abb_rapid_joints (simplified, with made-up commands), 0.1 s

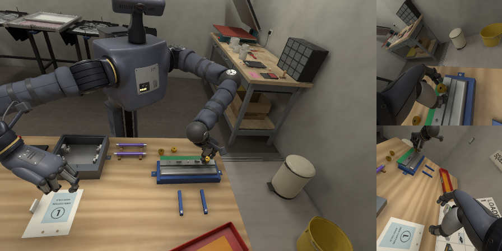R joints 122 116 -99 118 107 -82 -32, 326 -463 200, 0 0 -100, 80 60 1, 62, tips 15 8 125, 24 86 125, 6 86 125, -10 40 66, -22 39 60. L joints 92 1 -105 82 88 -111 170, 486 24 70, 0 0 -100, 1 -100 0, 34, tips 15 -22 124, 24 -71 125, 7 -71 125, -10 -40 66, -21 -39 59. Torso joints 699. Base. Camera 733 -495 670, -46 64 -61, 74 66 13
T_ROB_R: MoveAbsJ [121.8,115.5,-99.3,117.6,107.3,-82.0,-31.6], v10, fine, tool0;
T_ROB_R: g_MoveTo 62.5;
T_ROB_R: Set_thumb [15.2,8.2,124.6];
T_ROB_R: Set_index [24.2,85.6,125.5];
T_ROB_R: Set_middle [6.5,85.8,125.0];
T_ROB_R: Set_ring [-10.1,39.9,65.7];
T_ROB_R: Set_little [-21.6,38.8,59.7];
T_ROB_L: MoveAbsJ [91.7,1.3,-105.4,82.0,87.9,-111.4,170.3], v10, fine, tool0;
T_ROB_L: g_MoveTo 33.9;
T_ROB_L: Set_thumb [15.1,-22.2,124.1];
T_ROB_L: Set_index [23.8,-70.8,124.9];
T_ROB_L: Set_middle [6.6,-71.3,124.8];
T_ROB_L: Set_ring [-9.7,-40.4,66.2];
T_ROB_L: Set_little [-21.0,-39.3,59.4];
Set_torso [698.8];
Set_base [0.0,0.0,0.0];

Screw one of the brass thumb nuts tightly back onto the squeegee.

T_ROB_R: MoveAbsJ [121.3,115.8,-99.5,117.6,107.3,-81.5,-32.1], v30, fine, tool0;
T_ROB_R: g_MoveTo 62.8;
T_ROB_R: Set_thumb [15.2,8.5,124.6];
T_ROB_R: Set_index [24.1,85.7,125.5];
T_ROB_R: Set_middle [6.5,86.0,125.0];
T_ROB_R: Set_ring [-10.4,40.0,65.4];
T_ROB_R: Set_little [-21.3,38.8,59.8];
T_ROB_L: MoveAbsJ [88.7,1.8,-102.3,81.9,84.4,-114.0,170.1], v150, fine, tool0;
T_ROB_L: g_MoveTo 20.0;
T_ROB_L: Set_thumb [15.1,-32.2,124.1];
T_ROB_L: Set_index [23.8,-61.9,124.9];
T_ROB_L: Set_middle [6.6,-61.3,124.8];
T_ROB_L: Set_ring [-9.8,-39.9,65.8];
T_ROB_L: Set_little [-21.6,-39.3,59.6];
Set_torso [701.6];
